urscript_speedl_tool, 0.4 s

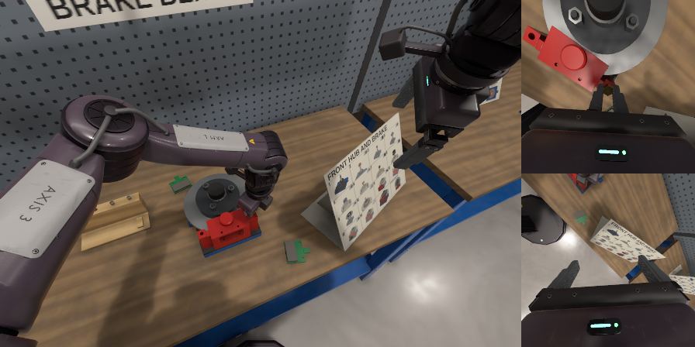R 233 266 311, 0 96 29, 19 -28 94, 110. L -25 644 387, -13 99 11, 60 0 80, 16. Base. Head 0 50. Camera 788, 0 77 63, 100 0 0

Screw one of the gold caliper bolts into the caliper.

speedl(in_tool([0.000, 0.000, 0.000, 0.00, 0.00, 0.00]), a=5) # right
rq_move(0) # right
speedl(in_tool([-0.005, -0.002, 0.028, 0.00, 0.00, 0.00]), a=5) # left
rq_move(255) # left
set_base([0.000, 0.000, 0.000])
set_head([0.00, 0.00])
